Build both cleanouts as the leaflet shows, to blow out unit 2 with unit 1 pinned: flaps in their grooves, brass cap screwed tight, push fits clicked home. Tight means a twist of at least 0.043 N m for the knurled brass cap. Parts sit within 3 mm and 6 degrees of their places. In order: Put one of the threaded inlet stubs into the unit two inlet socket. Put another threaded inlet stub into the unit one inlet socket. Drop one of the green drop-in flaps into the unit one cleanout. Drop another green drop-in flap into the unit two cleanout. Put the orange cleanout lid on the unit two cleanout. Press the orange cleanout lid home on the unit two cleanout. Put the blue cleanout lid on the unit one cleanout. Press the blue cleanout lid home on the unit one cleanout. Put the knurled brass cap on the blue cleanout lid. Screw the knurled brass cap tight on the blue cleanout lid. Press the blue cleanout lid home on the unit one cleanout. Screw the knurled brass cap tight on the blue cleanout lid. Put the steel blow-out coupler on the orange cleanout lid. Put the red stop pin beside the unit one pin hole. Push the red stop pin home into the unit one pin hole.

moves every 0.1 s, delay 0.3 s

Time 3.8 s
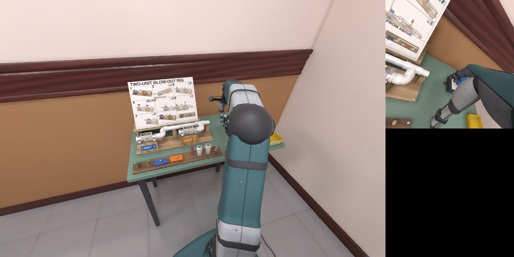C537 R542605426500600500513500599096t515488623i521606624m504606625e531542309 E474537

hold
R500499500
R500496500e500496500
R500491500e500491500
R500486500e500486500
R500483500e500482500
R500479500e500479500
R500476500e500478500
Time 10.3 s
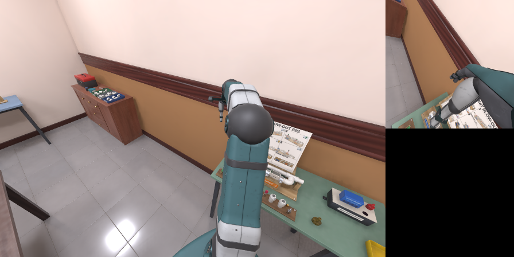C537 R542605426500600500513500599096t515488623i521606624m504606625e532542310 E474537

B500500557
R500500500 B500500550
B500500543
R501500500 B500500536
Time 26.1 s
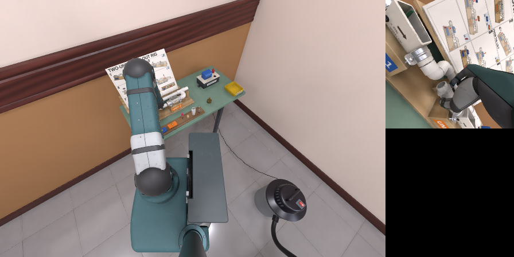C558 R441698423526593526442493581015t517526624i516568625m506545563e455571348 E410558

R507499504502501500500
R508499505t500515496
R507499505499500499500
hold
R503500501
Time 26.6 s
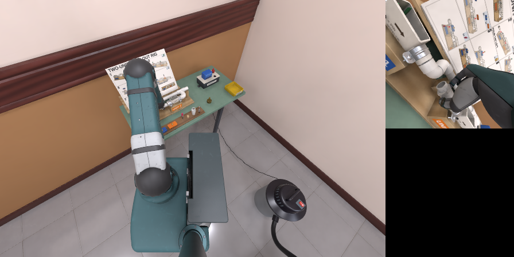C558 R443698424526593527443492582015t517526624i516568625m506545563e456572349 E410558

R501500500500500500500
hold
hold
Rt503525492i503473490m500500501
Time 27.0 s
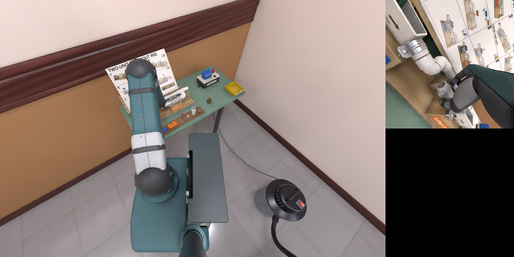C558 R444698425527593526443494582015t516526624i516568625m506545563e457572349 E410558

Rt505539483i506461480
Rt506541481i508459479
Rt506542480i509458478
Rm500500499
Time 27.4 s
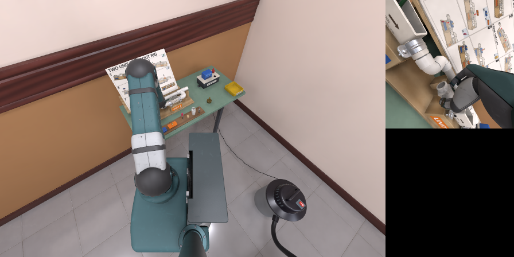C558 R444698425527593526443494582015t515527624i515568625m506545563e457572349 E410558

hold
hold
R502500501
R504500502499500499500
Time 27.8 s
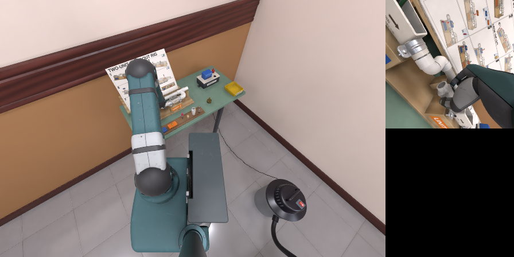C558 R444698425527593526443494582013t516528624i515568625m506545564e457572349 E410558

R506500504498500499500
R507499505498500499500
R508499505498500498500
R508499505498500498500
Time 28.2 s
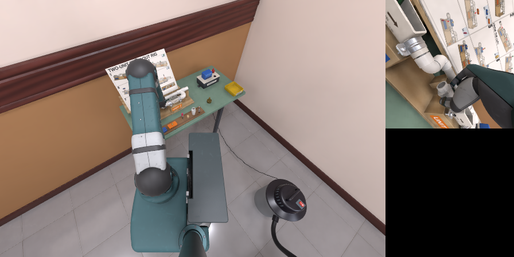C558 R445698425528593525443495582013t516528624i515568625m506545563e457572349 E410558

R508499506498501499500
R509500505
R508500504t500540481
R507500504
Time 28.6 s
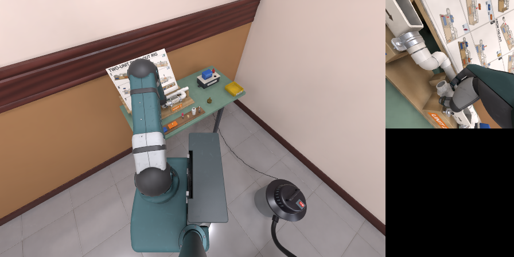C558 R448698427530593523443499582013t519528624i515568625m506545563e459572350 E410558

hold
hold
R503501500t498522493i504476492
R499500498502500501500t499500500i500499500
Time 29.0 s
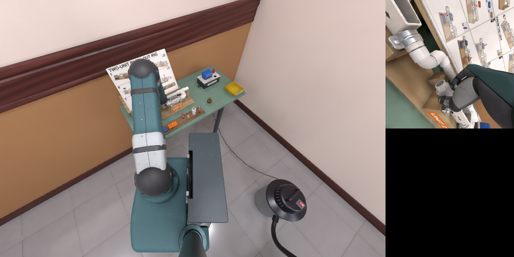C558 R448698428530593522443500582013t520528624i515568625m506545563e459573350 E410558

R498501498t501498500i500502500
R499501498t501496500i499504500
Rt500491500i500507500m500499503
R499498499t497492500i500508500m500499506
R497491498t496495500i500504500
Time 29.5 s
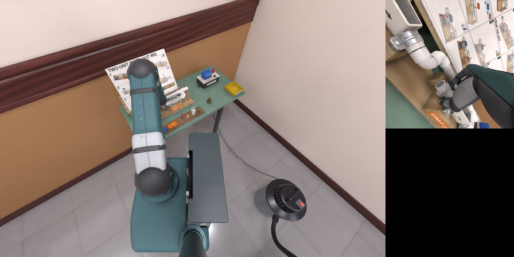C558 R447698427530593523443498582016t519526624i515569625m506545563e458572349 E410558

R495482496500499500500t496499500i500499500m500500506
R495473493m500500506
R496467490500499500500
R499469491
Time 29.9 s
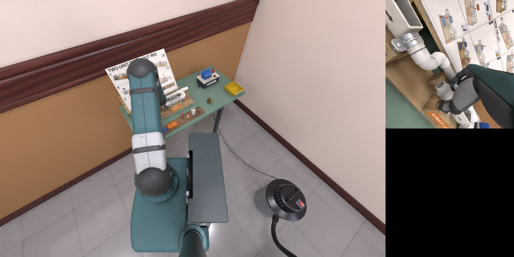C558 R447698426529593523443498582027t518518624i515577625m506544567e458571348 E410558

R501476493m500500501
R501488496
R501496499
hold
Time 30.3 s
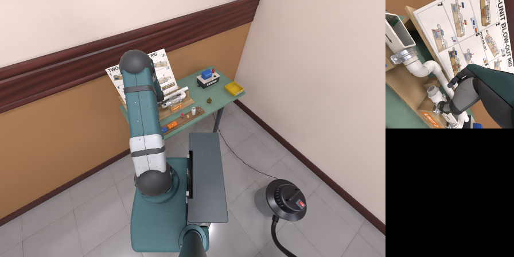C558 R445685423529593524441497581026t515518624i515575625m506543574e458561343 E410558

hold
R506500499500505504500i500499500
R512501497501511509500t500506499i501494499m500500499
R520502495502518514500t499500500i500499500m500500501
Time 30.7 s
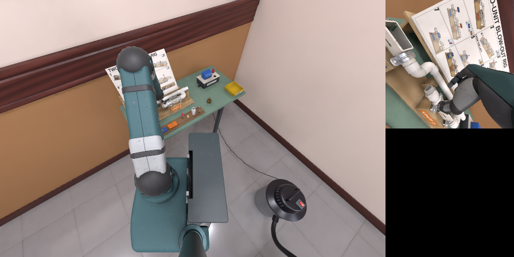C558 R445681422529593524441498581026t515518624i515575625m506543574e458558340 E410558

R525503494503522517500t500508499i501493499m500500499
R528504493504524519500t500499501i500502501m500500501
R529504492504524519500
R529504492505524520500
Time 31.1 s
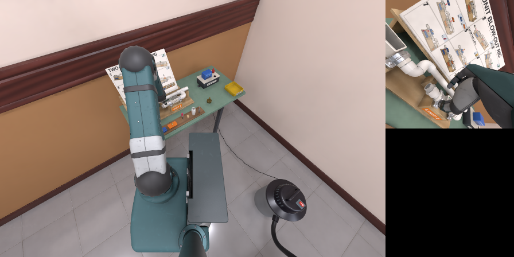C558 R449682421522595521455491589022t515521624i516572625m506543574e461558341 E410558

R530505492505524520500
R530505492506523521500
R530505492506523521500
R530505491507523521500
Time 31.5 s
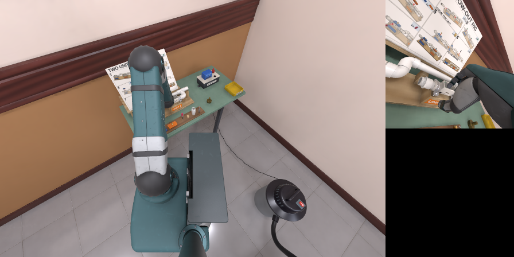C558 R460683418501597523492478597023t515520625i516573626m506543574e467558342 E410558

R530506491507522521500
R529506490508522522500
R529506490509521522500
R530506490509521522500
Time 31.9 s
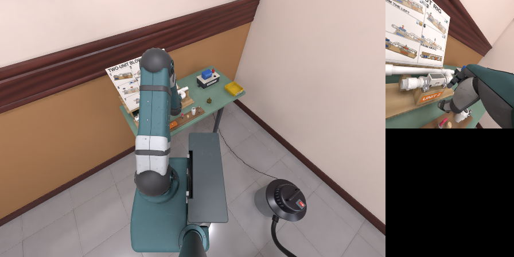C558 R471685415481592534532473591023t515520625i516573626m506543574e474561344 E410558

R530507490510520522500
R529511491512519522500
R528515492514518522500
R527522495517517521500
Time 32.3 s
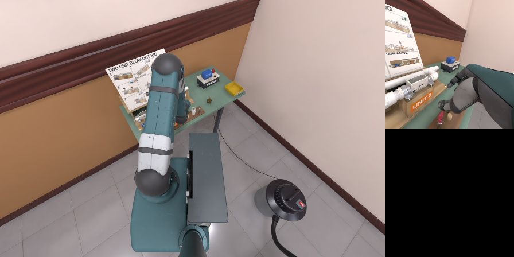C558 R482687412467578552566480573023t515520625i516574626m506543574e481567346 E410558

R527529497521515519500
R525538499524512517500
R523542501525509515500
R519539501523507512500
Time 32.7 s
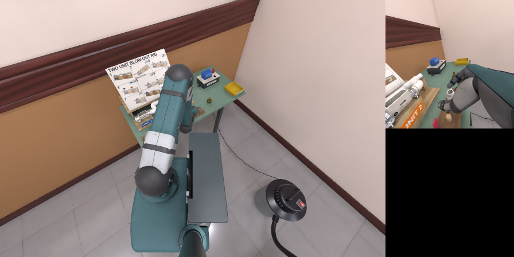C558 R493692410462554575586492550023t515520625i516574626m506543574e489580351 E410558

R516531501519505509500
R512522501514503506500
R509516501509502505500
R505508500505501503500
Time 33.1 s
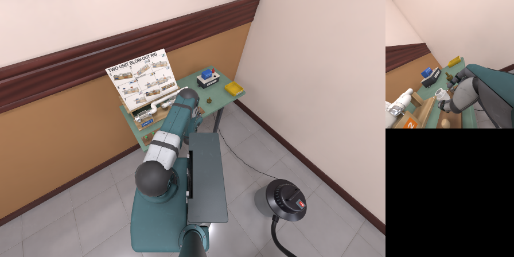C558 R502707411465517592593498536023t515520625i516574626m506543574e494613355 E410558

hold
R501500500
hold
hold
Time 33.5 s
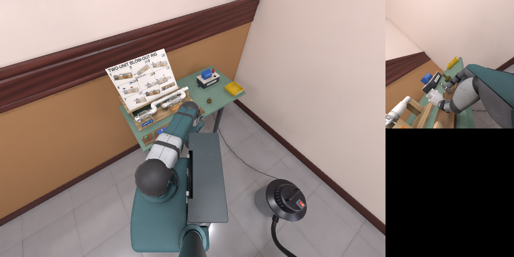C558 R506713411467501594594500533023t515520625i516574626m506543574e496627353 E410558

hold
R498500506499499500500
R495500513499498499500
R493500519500497499500
R492500522500497500500
R493500520
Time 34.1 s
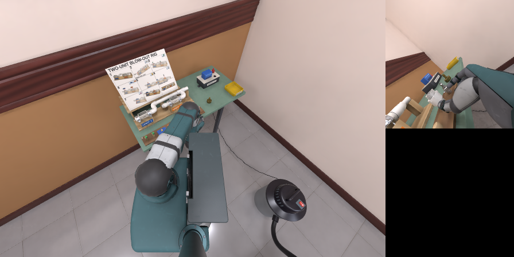C558 R506713412467501594594501533023t515520625i516574626m506543574e495627353 E410558

R494500515500498500500
R496500508
hold
hold
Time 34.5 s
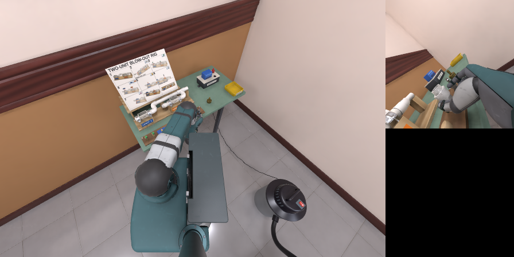C558 R502713421464501593593500536023t515520625i516574626m506543574e493627354 E410558

hold
Rt500506500i500494500
hold
Rt500506500i500493500
Rt500501499i500498499
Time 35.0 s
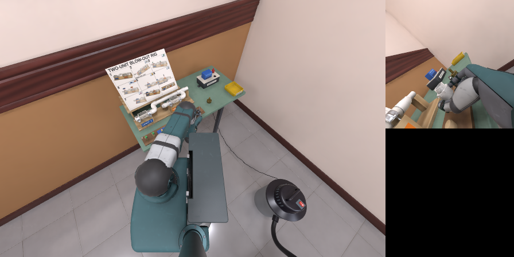C558 R501713423463501593593500537023t515520625i516574626m506543574e492628354 E410558

Rt500507498i500492498m500500499
Rt501513497i501486496m500500497
Rt501518495i502482495
Rm500500497
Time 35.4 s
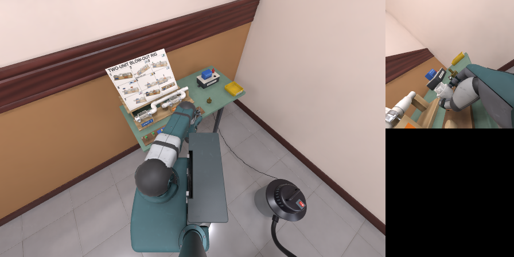C558 R501713423463501593593500537017t515524625i516569626m506543574e492628354 E410558

Rm500500497
Rm500500497
Rm500500497
hold
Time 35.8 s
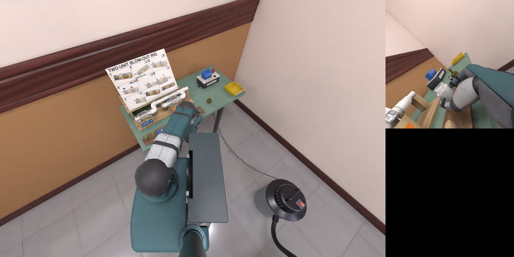C558 R501713423463501593593500537014t515526624i515567625m506543571e492628354 E410558

Rm500500497
R500493500
R500480500m500500497
R494464498498499497500
R484452495494497493500
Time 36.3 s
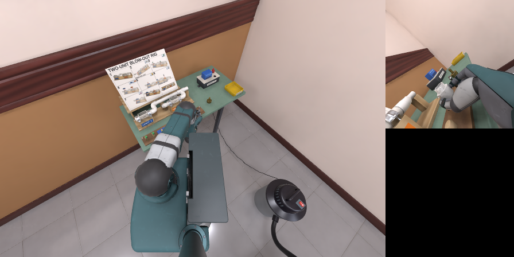C558 R501713423463501593593500537014t515526624i515567625m507544567e492628354 E410558

R471453491489494488500m500501498
R457462486485491482500
R448473483483488478500
R444479482482485476500
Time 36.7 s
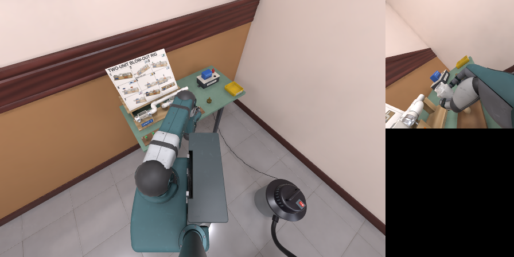C558 R497698421461509592592496540014t515526624i515567625m507544564e491612356 E410558

R444482483483483475500
R445483483484482476500
R445484484485480476500
R444486484486479477500
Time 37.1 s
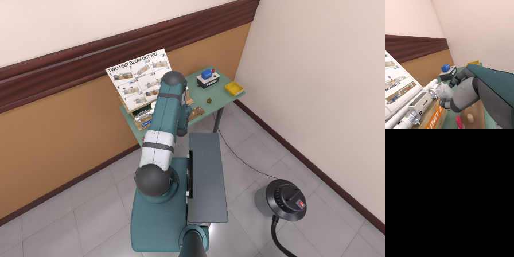C558 R478688413455544578580481557015t515526624i515567625m507544563e481588355 E410558

R441489483488477478500
R438493483489476478500
R436496483490474479500
R434499482492474480500
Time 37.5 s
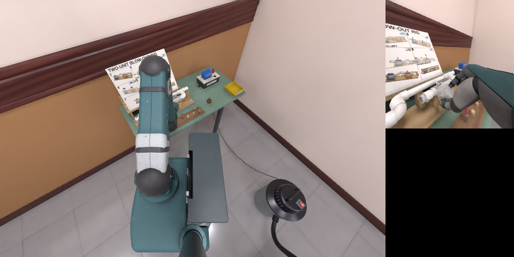C558 R456683405456572553552472581015t515526624i515567625m507544563e469569348 E410558

R434501481493473481500
R433502481494473482500
R432501481495472482500
R432501481496471482500
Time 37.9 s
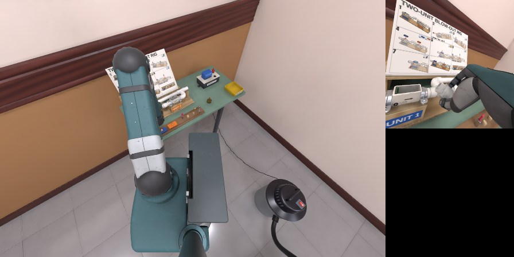C558 R432683397466589529512473596015t515526624i515567625m507544563e455558340 E410558

R434506482497472483500
R436513483497473484500
R447521487498478487500
R466527493499486492500
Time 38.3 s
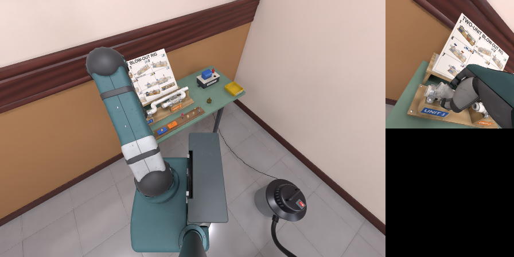C558 R410684390480597514474481594015t515526624i515567625m507544563e443555333 E410558

R482528498
R492523500500498499500
R496515500
hold
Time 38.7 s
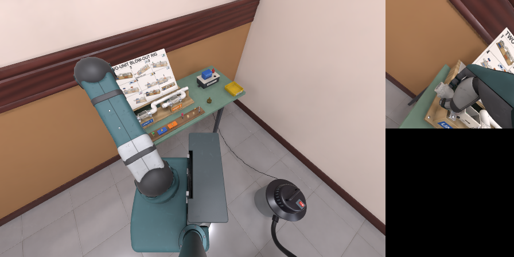C558 R390693385496600508443491582015t515526624i515567625m507544563e432560331 E410558

hold
R500500500
hold
hold
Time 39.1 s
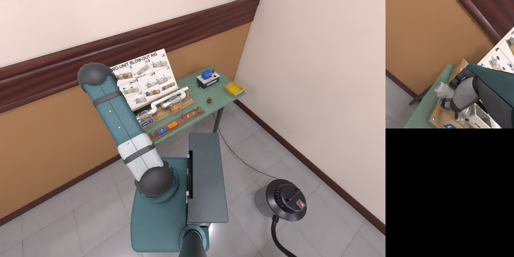C558 R389698386496600508442491581015t515526624i515567625m507544563e429566334 E410558

hold
R503499502500501500500
R506499504499501499500
R507500505499501499500
R507500505499501499500
R505500503499501499500
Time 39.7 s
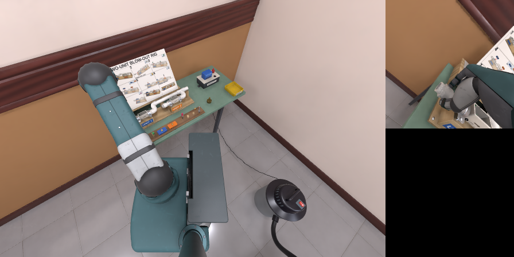C558 R389698386496600508443491582015t515526624i515567625m507544563e429566334 E410558

hold
hold
hold
Rt503527491i505472489m500500501
